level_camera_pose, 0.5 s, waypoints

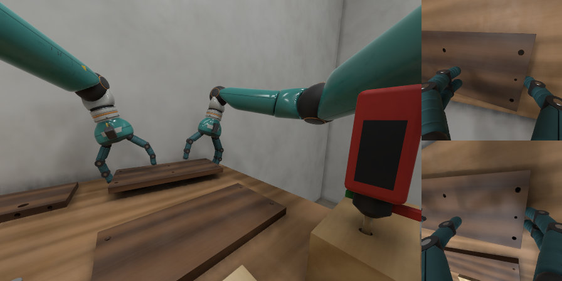R -33 136 497, -28 95 -14, 85 31 42, 103, tips 0 -60 145, 12 61 146, -12 61 146. L -231 138 400, 28 95 15, -85 32 -42, 103, tips 0 61 145, 12 -58 147, -12 -58 147. Base. Camera 196, 0 14 99, 100 0 0
R492534374472595486585531542103t500500500i500500500m500500500 L442535350528595515415532458103t500500500i500500500m500500500 B500500500

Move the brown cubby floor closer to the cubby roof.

R491532374472595485585532543087t500501500i500489501m500489501 L443532350529595515415532458088t500486501i500500499m500500499
